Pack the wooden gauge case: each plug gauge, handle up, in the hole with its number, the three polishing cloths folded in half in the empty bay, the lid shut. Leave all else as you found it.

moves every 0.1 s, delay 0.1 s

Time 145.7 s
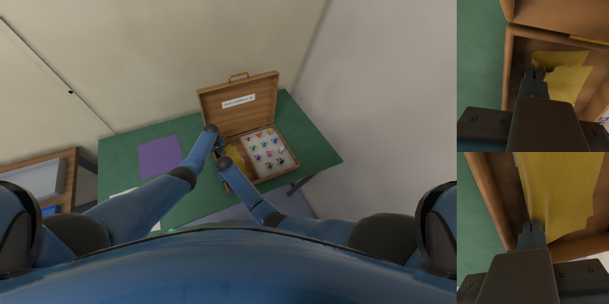C562 R503722327514599506591484538002e542653259 L486723370514599505592485537002e459637294 E500560

R502500500 L502500501
hold
hold
R501499500
hold
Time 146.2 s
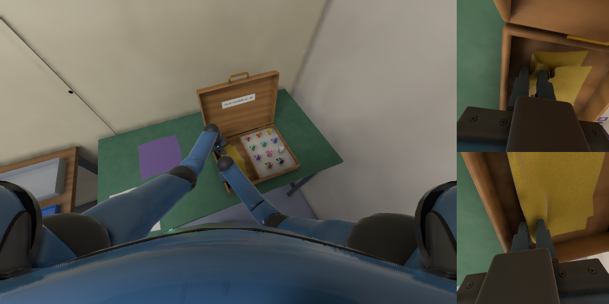C562 R504723327513599506591485538018e542653259 L486723371514599505592485538018e460636295 E500560

hold
hold
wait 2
R499495500 L500494500
R499490500499501499500 L499488499
R498484499 L499483499501500500500
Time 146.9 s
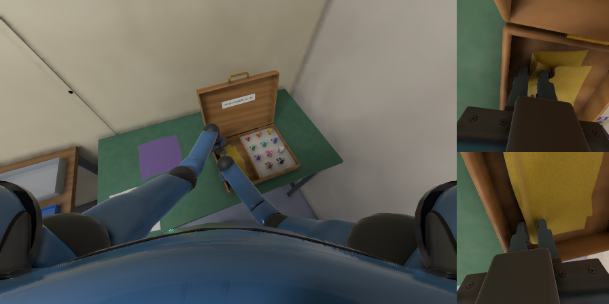C562 R504720327514599505592485537018e542653259 L486720371514599505592485537018e459637294 E500560

R497480499500500500503 L498481498500500500503
R496479498500500501500 L497479498500500501500
R495479497499500502506 L495479498499500502506
R495479497499500502500 L494479498499500502500
R495480498499500502507 L494480498499500502508
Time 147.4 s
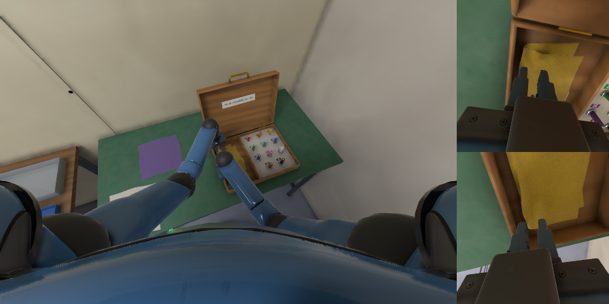C562 R502709326512599505592487537024e542653259 L484709370512599505592487537018e458640290 E500560

R495483498499500502500 L495484498499500502500
R496487499 L497488498499500502500
R498494499 L498493499
hold
R500500500
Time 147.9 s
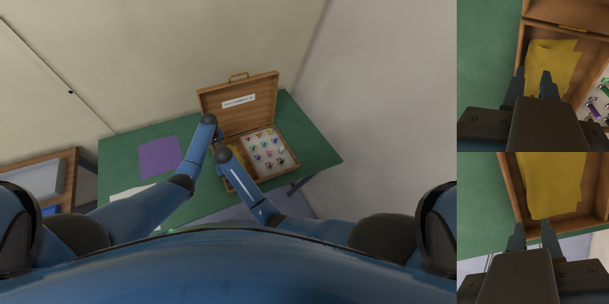C562 R500703325510599504592489537026e542653259 L482703369509599504592490538026e458641289 E500560

hold
hold
hold
R502499501499497501500 L496499497500498500500
R504499503499494501500 L492498493500495501500
R505499506499491501500 L486497489499491501500
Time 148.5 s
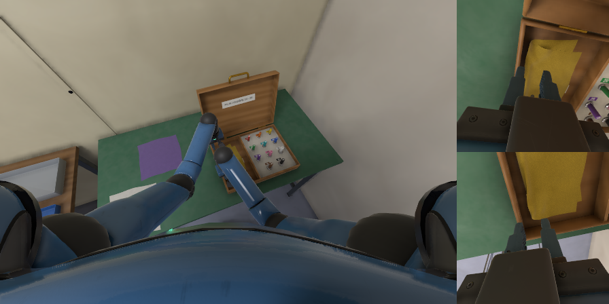C562 R501703326509600503591490540026e542653259 L481703368509600504591490540026e457642287 E500560

R507499508499489502500 L481496486498488501503
R509499510499486502500 L477496483498486502500
R510499511499484502500 L474496481498485502500
R510499511498483502500 L473496480498484502500
R510498511498483502500 L473496480498483503500
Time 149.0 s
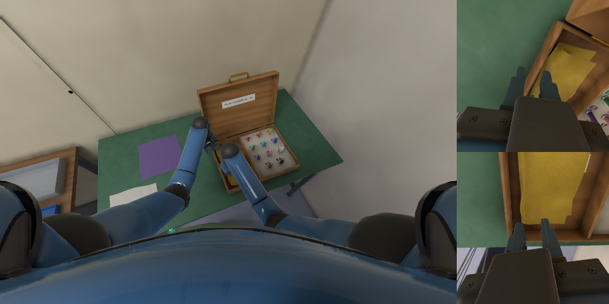C562 R506703332504600502576495565026e543652262 L468701358505600503577494564029e452647278 E500560

R510498511499483502500 L474495479498484503500
R509499511499483502500 L474495479498484502500
R508499512498483502500 L473496479498484502500
R507499513498483502503 L473497478498483502503
R506499517499483501500 L473498476499483501500
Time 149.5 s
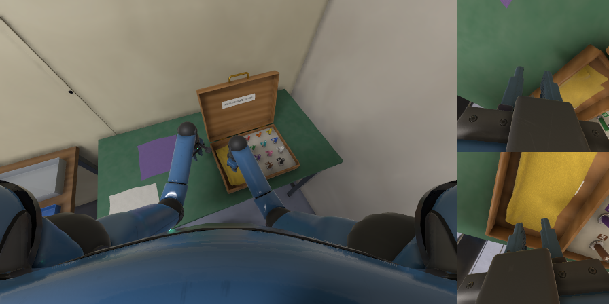C562 R510702338500600500554500584026e543651266 L455698348501600501556499583029e448651267 E500560

R505500521500483500500 L473498474500484500500
R503500524500483500500 L474498473500484500500
R501501526500483500500 L474499473499483500500
R499501527500483500500 L474499474499483500500
R498501527500483500500 L474499474500483501500
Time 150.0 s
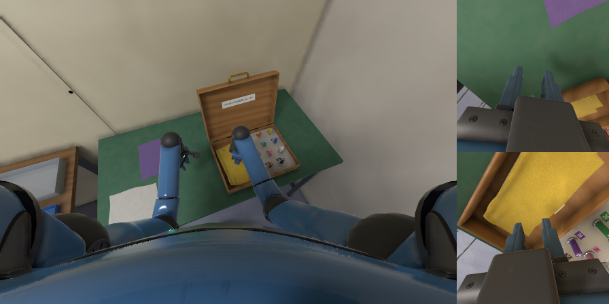C562 R512703352500600499520501598029e540647278 L439697332501600500523500597032e445654253 E500560

R499501528501483500500 L473499473500484501503
R499501527501483500500 L473498473499484500500
R499501527500483500500 L474498473499483500500
R499501527500483500500 L474499474500483501500
R498501527501483500500 L474499474500483501500
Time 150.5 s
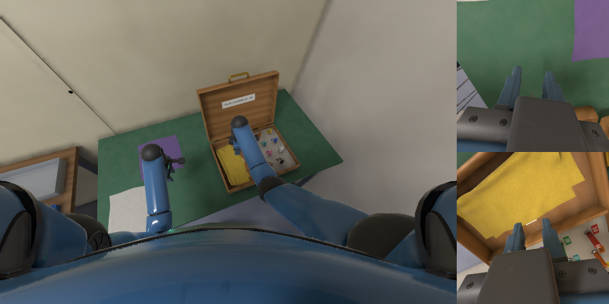C562 R511704366500600499490501599029e537638293 L425697318501600500494500600035e446655242 E500560

R499501526501483500500 L474498474500484500500
R499501522500485500500 L476498476500486500500
R499502516500487501500 L480499479499487501500
R499506511 L485500484499490501500
R500510507501498500500 L490499490500494500500
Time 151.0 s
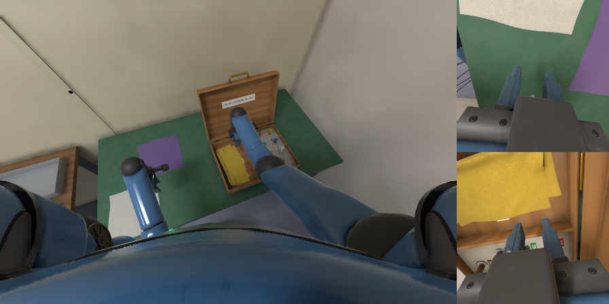C562 R510706378500600499463501593029e534627305 L412696304500600500465500594035e449655236 E500560

R500507503 L495499495500497500500
R500502501
hold
hold
R500502499 L500502500
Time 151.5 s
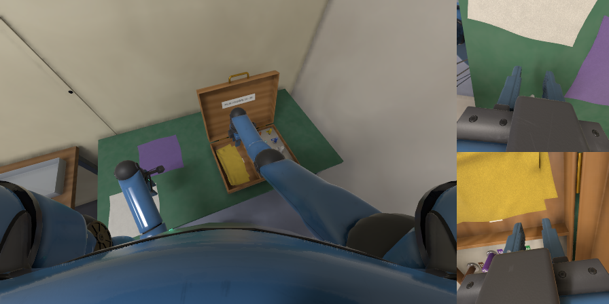C562 R510708379500600500462500593029e533626306 L411696303500600500463500593035e450655235 E500560

R500508500e500508500 L500508500e500508500
R500516500e500517501 L500517500e500517500
R500523500e500520501 L500523500e500521499
R500525501e499517503 L500524500e501520499
R500522500e499518502 L500522500e500520499
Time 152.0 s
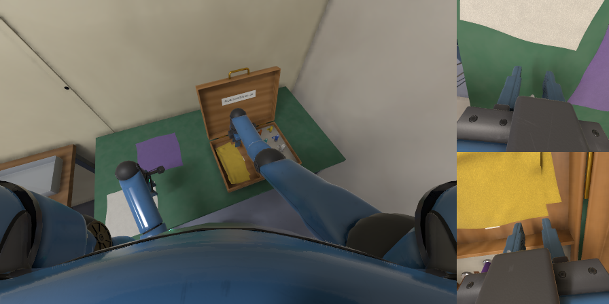C562 R510710379500600500462501593029e533625307 L411698303500600500463500593035e450655235 E500560

R500517500e500521499 L500518500e500520500
R500511500e501522497 L500511499e499518501
hold
L500499500
hold
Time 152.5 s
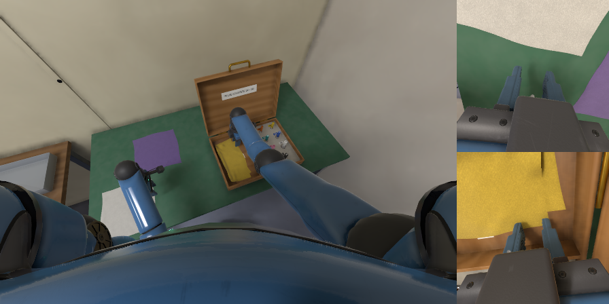C562 R510708379500600500462500593029e533626306 L411696303500600500463500593035e450655235 E500560

hold
hold
R501503499
R502505499
R502506500
R502506500
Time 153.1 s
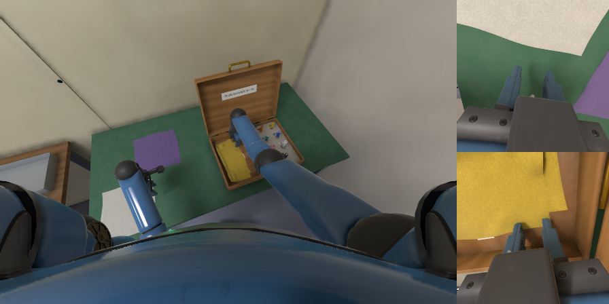C562 R511710379500600500462500593029e533625307 L411696303500600500463500593035e450655235 E500560

hold
R500501500
R500500500500500500497
hold
hold
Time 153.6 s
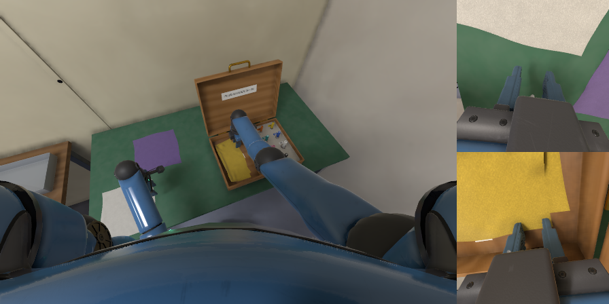C562 R511711379500600500462500593029e533625307 L411696303500600500463500593035e450655235 E500560

R500500500500500500496
hold
R500500500500500500503
hold
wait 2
R500501500
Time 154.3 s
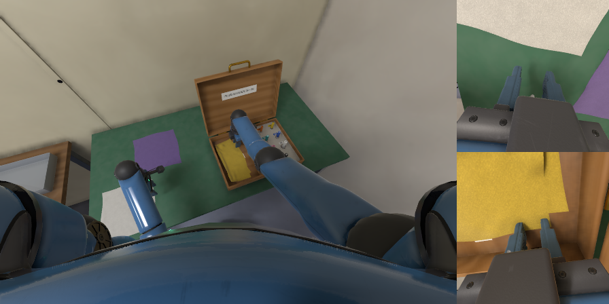C562 R511711379500600500462500593028e533624308 L411696303500600500463500593035e450655235 E500560

R500502500
hold
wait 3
R500503499
hold
hold
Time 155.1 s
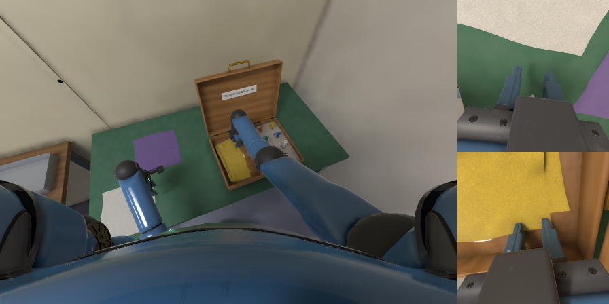C562 R511711379500600500462500593028e533624308 L411696303500600500463500593035e450655236 E500560

R501502499500500500493
hold
hold
hold
hold
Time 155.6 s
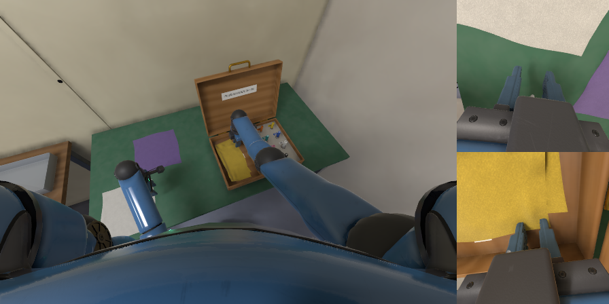C562 R511711379500600500462500593021e534625308 L411696303500600500463500593035e450655236 E500560

hold
R500502499500500500495
hold
hold
hold
R500502499500500499495
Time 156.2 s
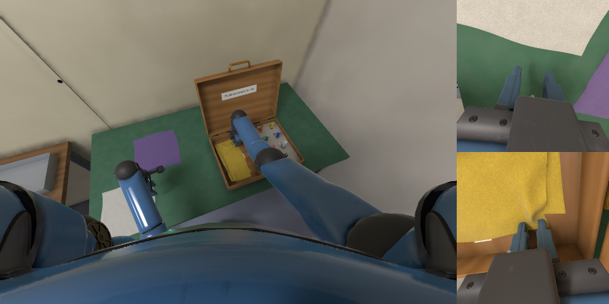C562 R511711379500600500462500593012e534625307 L411696303500600500463500593035e450655236 E500560

hold
hold
R500503500
R500503500499500500495
hold
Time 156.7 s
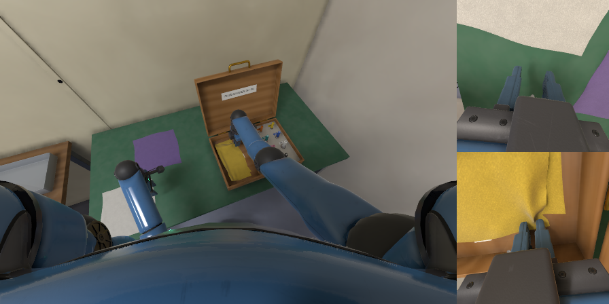C562 R511711379500600500462500593008e533624308 L411696303500600500463500593035e449655236 E500560

R501503499500500500500
hold
hold
hold
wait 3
R501502499
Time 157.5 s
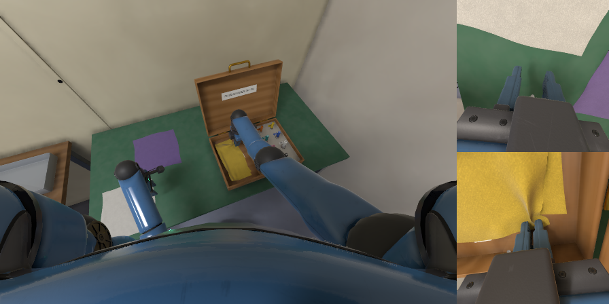C562 R511711379500600500462500593008e533624308 L411696303500600500463500593035e450655236 E500560

hold
hold
R500503499
hold
hold
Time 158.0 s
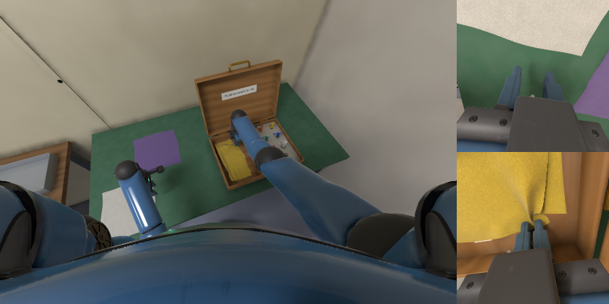C562 R511711379500600500462500593008e533624308 L411696303500600500463500593035e450655236 E500560

hold
R501502499
hold
hold
R500503499
hold
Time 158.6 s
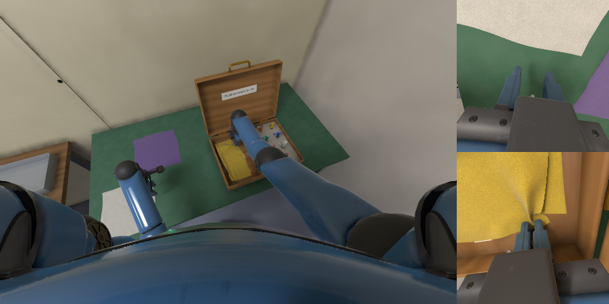C562 R511711379500600500462500593008e533624308 L411696303500600500463500593035e450655236 E500560

hold
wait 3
R501502499
hold
R500503499
hold
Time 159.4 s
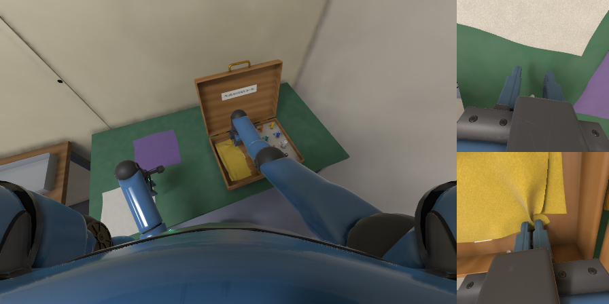C562 R511711379500600500462500593008e533624308 L411696303500600500463500593035e450655236 E500560

hold
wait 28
R500502500500500500504
R499502501
R498502503
R498502503500500500496
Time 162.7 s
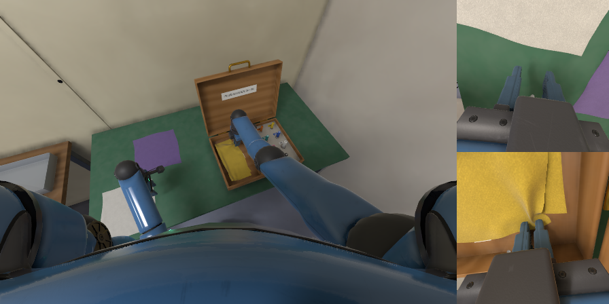C562 R510711380500600500462500593012e533623309 L411696303500600500463500593035e449655236 E500560

R498502503
R498501504
R498501504
R498502503
R498501502
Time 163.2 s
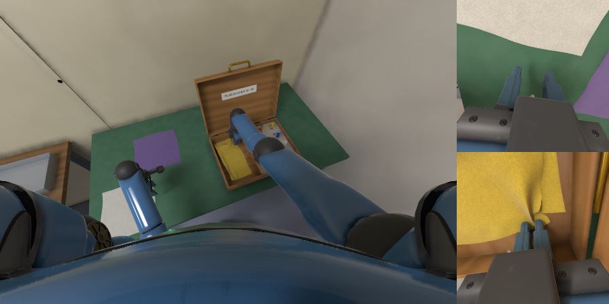C562 R509711382500600500462500593009e531615314 L411696303500600500463500593035e450655236 E500560

hold
R499501500500500500496
R500501500500500500497
hold
hold
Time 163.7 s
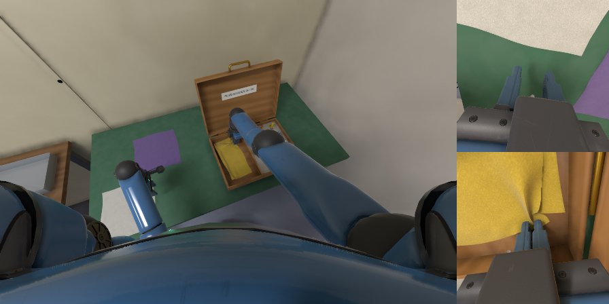C562 R509711382500600500462500593006e530612316 L411696303500600500463500593035e450655236 E500560

hold
hold
R500501499500500500505
hold
R500501499500500500496
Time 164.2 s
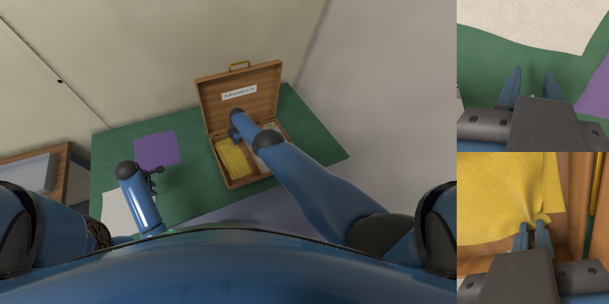C562 R509711382500600500462500593012e530613316 L411696303500600500463500593035e450655236 E500560

hold
hold
Re498492504
hold
R500501500
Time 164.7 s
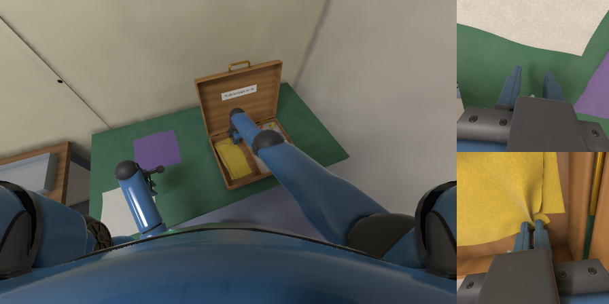C562 R509711382500600500462500593009e530611317 L411696303500600500463500593035e450655236 E500560

hold
R500501500500500500496
hold
hold
R500501500500500499509
hold
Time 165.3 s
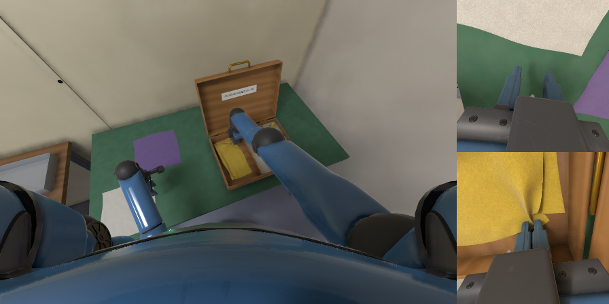C562 R509711382500600500462500593006e530611317 L411696303500600500463500593035e450655236 E500560

hold
hold
R500501500501500501500
R500500500
R500500500503500501500
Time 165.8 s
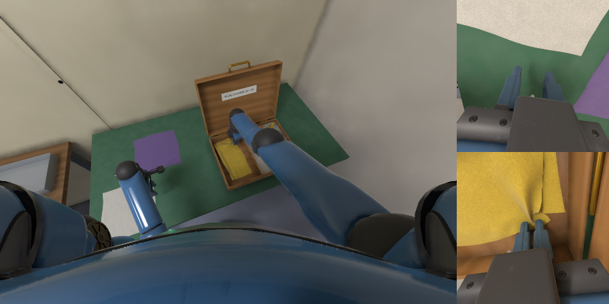C562 R509712382499600501462499593009e530612316 L411697303500600500463500593035e450655235 E500560

R499501501504500501500
R500501499505500502500
R500501500506500502500
R499502501505500502500
R498502502
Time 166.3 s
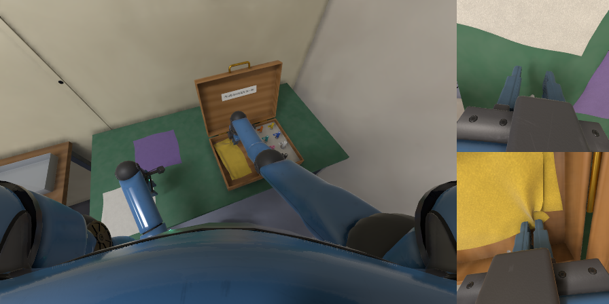C561 R508712383496599510462489592009e534627305 L411697303500600500463500593035e450655236 E500560

R497502503501500501500
R497502504
R497501503
R497501503
R497501503
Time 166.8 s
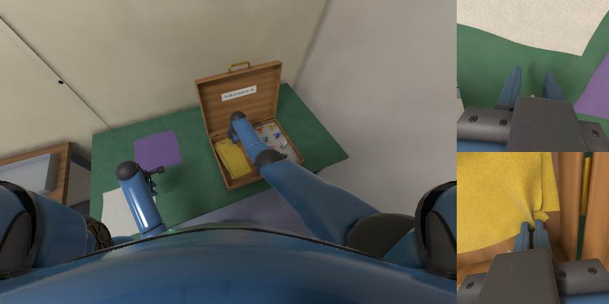C562 R507712384495599511462488592009e533625307 L411697303500600500463500593035e450655235 E500560

R498501503
R498501502
hold
hold
hold
R500494500500500500503
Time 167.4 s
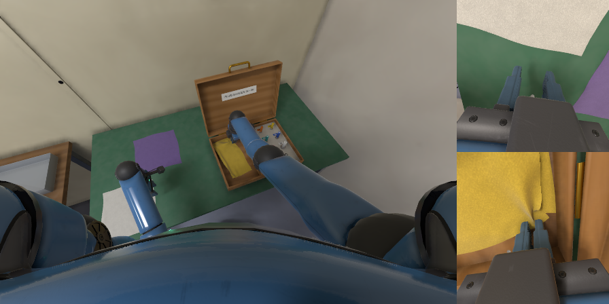C562 R506712385495599511462488592009e532623308 L411697303500600500463500593035e450655235 E500560

R500488499500500500508
R501480498
R501473495500500499506
R500469490
R497469484
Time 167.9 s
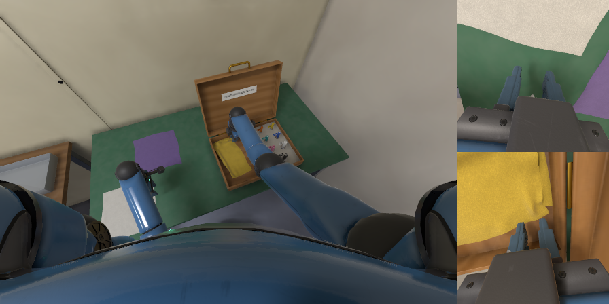C562 R506700382496599511462488592021e534631301 L411697303500600500463500593035e450655235 E500560

R490480476499500500500
R483494470498500499504
R479500467498500499500
R478500466498500499500
R479500465497500499500
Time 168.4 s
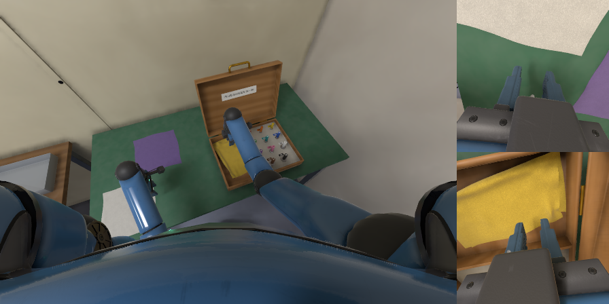C562 R499695368497600509462490592025e533640288 L411697303500600500463500593035e450655235 E500560

R480500466497500499505
R480500466
R480500466498500500500
R479500466497500499500
R479500466497500499504
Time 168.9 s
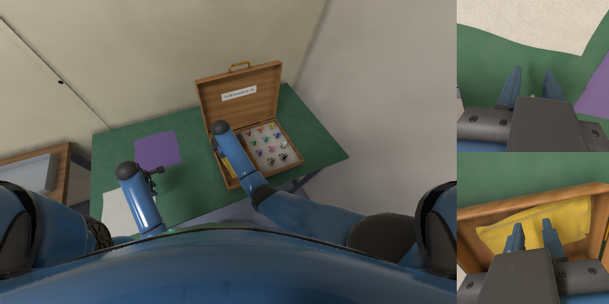C562 R486695347499600505462495593030e531645278 L411697303500600500463500593035e450655235 E500560

R480500466
R480500467498500499500
R482500470
R484500474498500500500
R488500480
